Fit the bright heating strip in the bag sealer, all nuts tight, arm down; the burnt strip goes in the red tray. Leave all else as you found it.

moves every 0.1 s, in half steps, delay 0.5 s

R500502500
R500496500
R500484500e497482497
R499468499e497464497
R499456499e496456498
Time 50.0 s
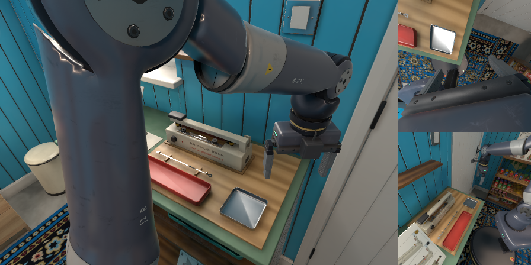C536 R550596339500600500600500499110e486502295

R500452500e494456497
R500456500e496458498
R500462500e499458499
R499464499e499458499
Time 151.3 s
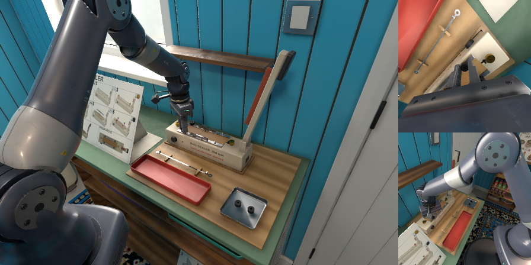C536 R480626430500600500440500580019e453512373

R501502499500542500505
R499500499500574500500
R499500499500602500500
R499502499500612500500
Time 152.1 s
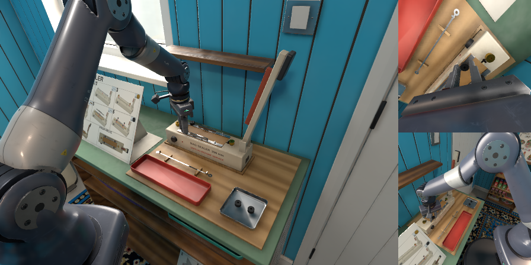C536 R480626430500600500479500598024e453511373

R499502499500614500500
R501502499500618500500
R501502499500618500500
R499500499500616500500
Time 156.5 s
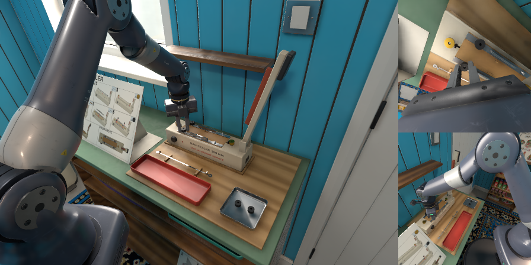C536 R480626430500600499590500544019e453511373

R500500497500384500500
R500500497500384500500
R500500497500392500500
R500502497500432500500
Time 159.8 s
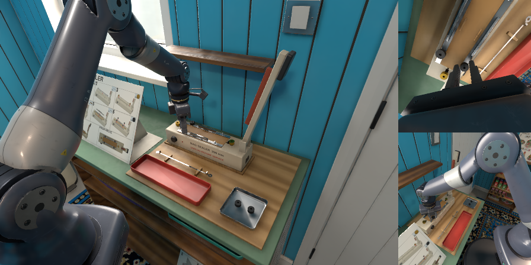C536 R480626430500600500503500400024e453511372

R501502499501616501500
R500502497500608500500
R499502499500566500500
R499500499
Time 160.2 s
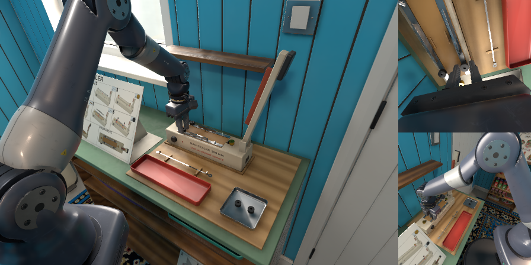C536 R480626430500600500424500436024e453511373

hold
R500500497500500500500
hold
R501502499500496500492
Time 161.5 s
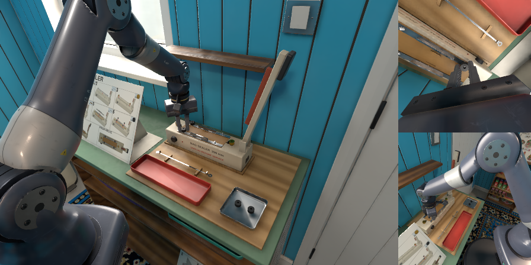C536 R480626430500600501412500453019e453511372

R500502497500382500500
R500502497500382500500
R500500497500386500500
R500500497500384500500
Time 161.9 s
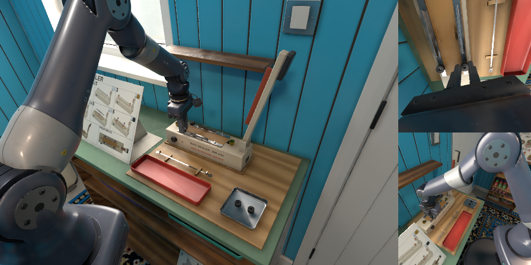C536 R480626430500600500480500402019e453511372

R500500497500384500500
R500500497500384500500
R500502497500384500500
R500500497500382500500
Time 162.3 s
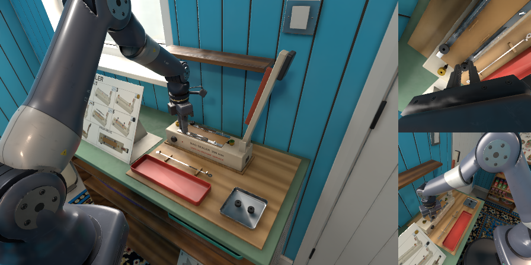C536 R480626430500600500564500423019e453511372

R500500497500384500500
R500500497500384500500
R500502497501384499500
R500502497501384499500
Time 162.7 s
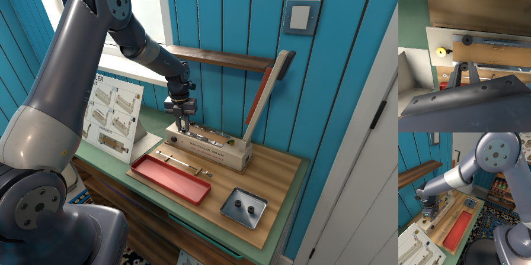C536 R480626430499600500600501502019e453511373

R500500497499384499500
R500500497499384499500
R500500497500384500500
R500500497500382500500
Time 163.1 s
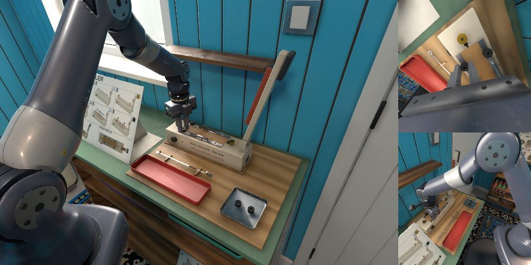C536 R480626430500600500561500579019e453511372

R500500497500392500500
R500500497500432500500
R500502497500476500500
hold
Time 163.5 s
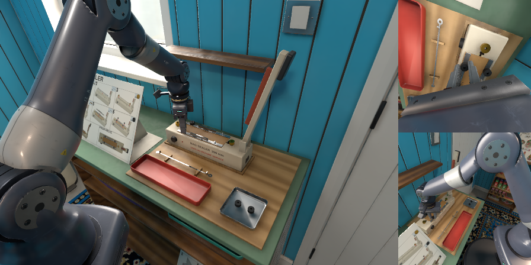C536 R480626430500600500478500598019e453511372

hold
R500502497500518500510
R501502499500542500505
R501500499500574500500
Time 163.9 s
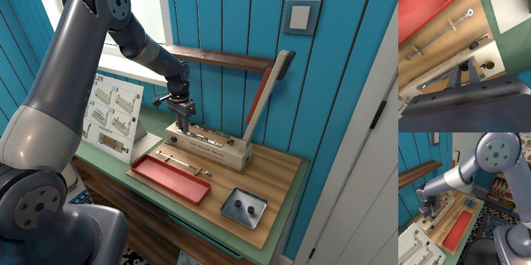C536 R480626430500600500432500573019e453511372

R499500499500602500500
R499500499500614500500
R500500500500616500500
R500502500500618500500
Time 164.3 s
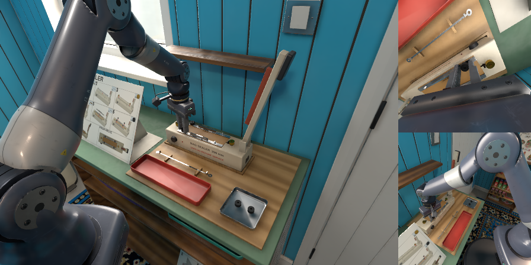C536 R480626429500600500444500583028e453511373

R499502499500616500500
R499500499500616500500
R500500497500616500500
R500502497500618500500
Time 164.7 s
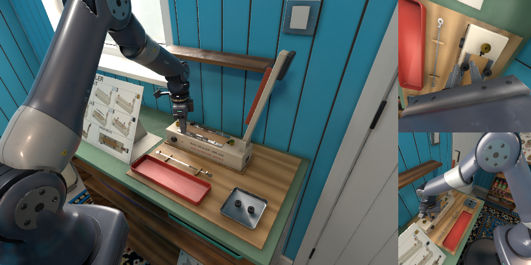C536 R480626430500600500522500597024e453511373

R500502497500616500500
R499500499500614500500
R500500500500616500500
R500502500500616500500
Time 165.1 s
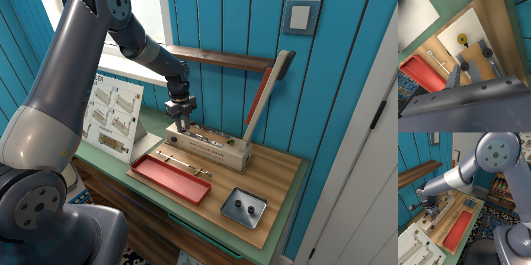C536 R480626430500600500590500544024e453511373

R500502497500616500500
R500500497500616500500
R499500499501616501500
R499502499503616500500
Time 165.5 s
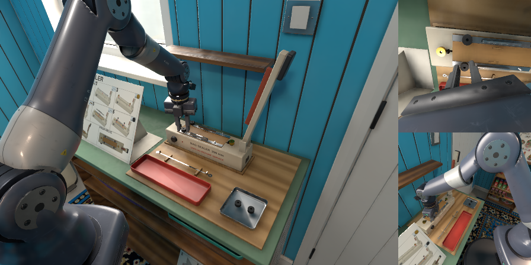C536 R480626430500600500591500458024e453511373

R501502499500616500500
R500500497500616500500
R500500497500618500500
R499500499500616500500
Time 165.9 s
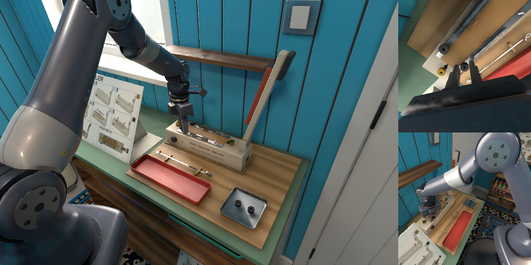C536 R480626430499600500525500403024e453511373

R500502500500616500500
R499502499500618500500
R500502497500608500500
R500500497500566500500
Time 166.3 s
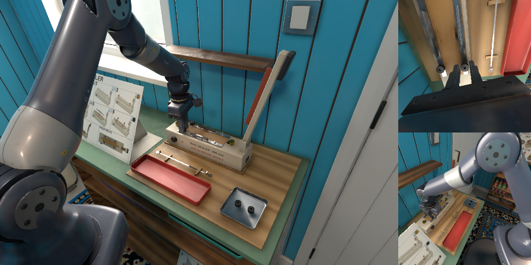C536 R480626429500600500440500420024e453511372

R501500499500524500500
hold
R499502499
R499502499500496500492
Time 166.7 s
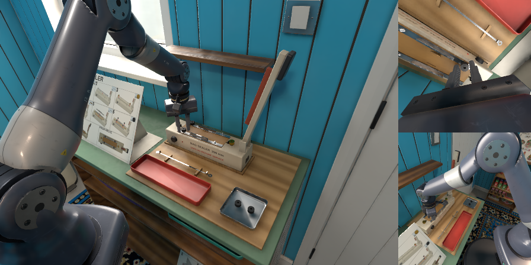C536 R480626430500600500400500494024e453511373

R499502499500482500500
R499500499501462499500
R500500497501430499500
R500500497500402500500
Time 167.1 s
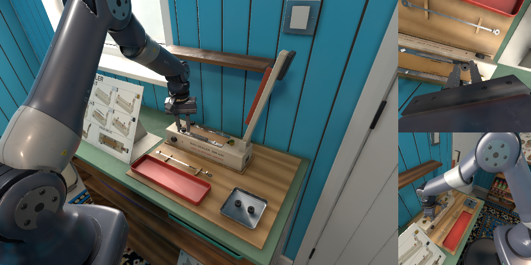C536 R480626430500600500400500504024e453511373

R500500497500390500496
R500500497500390500500
R500500497500390500500
R500500497500388500500
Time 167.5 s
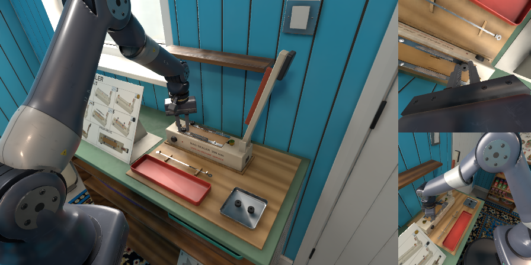C536 R480626430500600500403500474019e453511372

R500500497500390500500
R501500499500392500500
R501500499499388499500
R501500499499388499500
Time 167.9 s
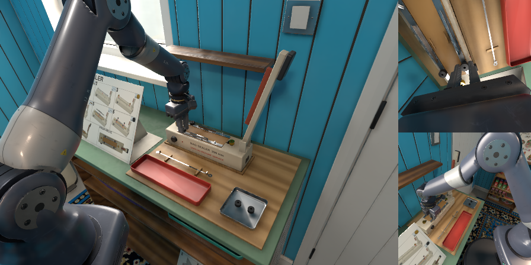C536 R480626430500600501455500411019e453511372

R501500499500390500500
R500500497500388500500
R500500497501390499500
R500500497501390499500
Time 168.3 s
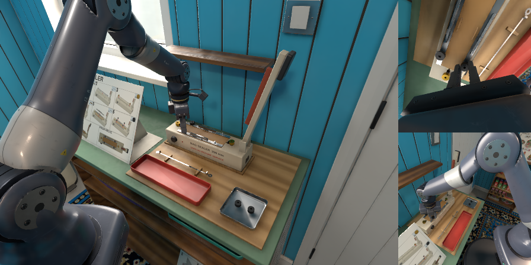C536 R480626430500600500537500407019e453511372

R500500497500390500500
R500500497500390500500
R500502497499390499500
R500502497499388499500
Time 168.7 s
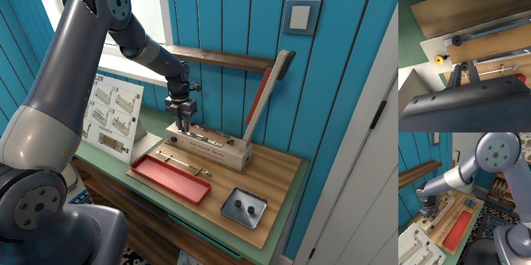C536 R480626430500600500594500467019e453511372

R500502500500390500500
R500502500500390500500
R500500497500390500500
R500500497500390500500
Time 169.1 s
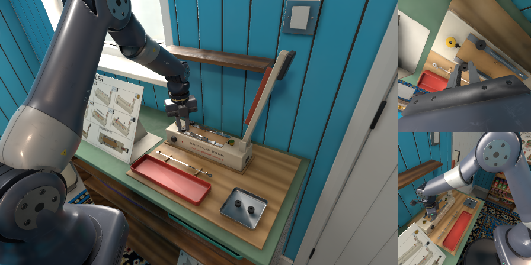C536 R480626429500600500588500548019e453511372

R499502499500390500500
R499502499500390500500
R500498500500388500500
R501494499501396499500
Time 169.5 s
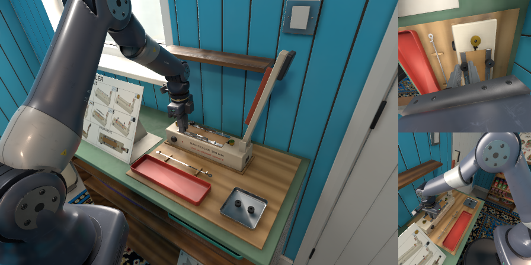C536 R480626430500600499522501598019e453511373

R500496497503436500500
R500500497500478500500
hold
R499500499500500500500
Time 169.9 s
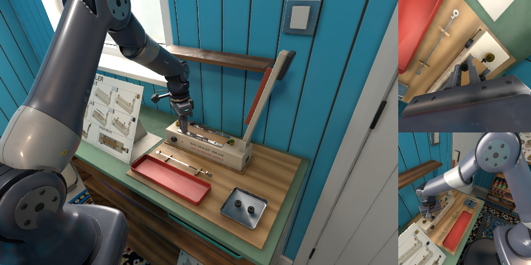C536 R480626430500600499442501581019e453511373

R499500499
hold
R501492499
R502484496500502500500
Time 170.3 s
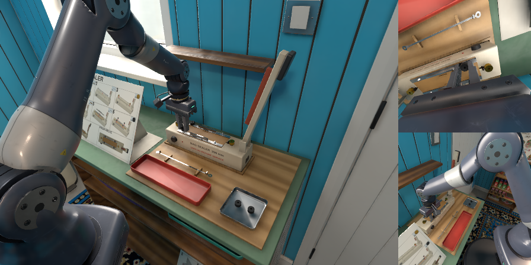C536 R480625430500600500421500562019e453511372

R508476488500514500500
R518474475500528500500
R533484456500546500500
R546498438500562500500
R555514424500578500500
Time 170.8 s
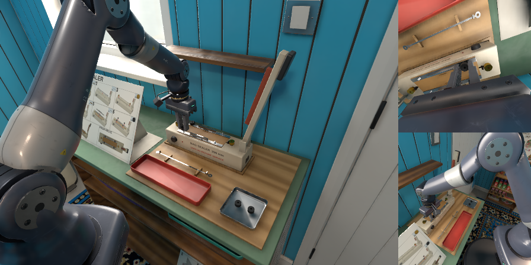C536 R480623429500600500422500562019e453510371

R562522417500594500500
R561526419500600500500
R559526423500600500500
R558526424499602499500
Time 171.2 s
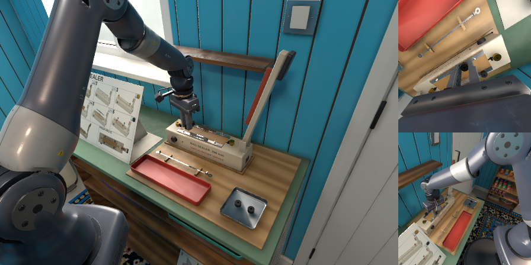C536 R487620421500600500447500584019e456505365

R555526427499602499500
R555526427500602500500
R554526425500600500500
R556528426500602500500
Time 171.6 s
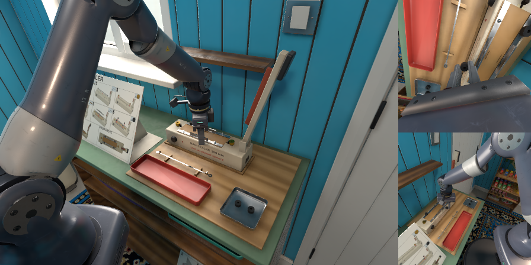C536 R501625403500600500518500598019e464504358

R558528424500602500500
R559528420499600499500
R559528420499596499500
R558526424500586500500
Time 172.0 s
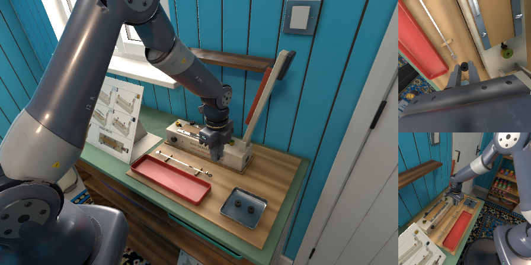C536 R513630387500600500582500558019e473506352

R552524432500570500500
R539520448500550500500
R527512464499532499500
R515506481499516499500
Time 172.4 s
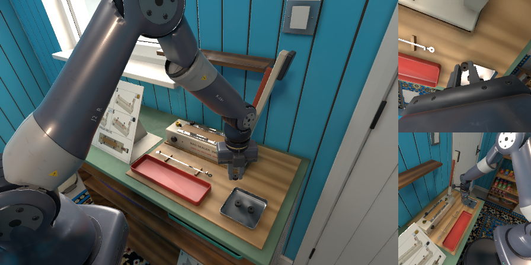C536 R526636369500600500599500484019e483510344

R503504494
hold
R497500500500500500500
R497502500
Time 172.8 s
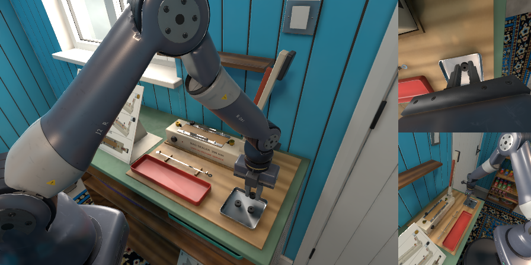C536 R535640357500600500584500446019e490514338

R497512500500502500500
R496522498
R497524500
R497520500
hold
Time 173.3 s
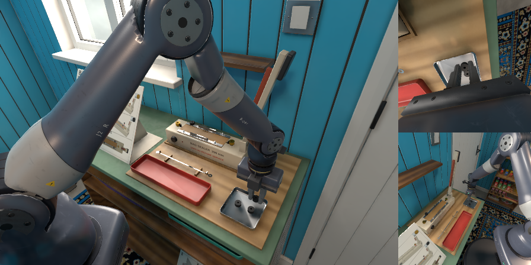C536 R536641357500600500583500445019e490514337

R500504500
hold
hold
R500502500
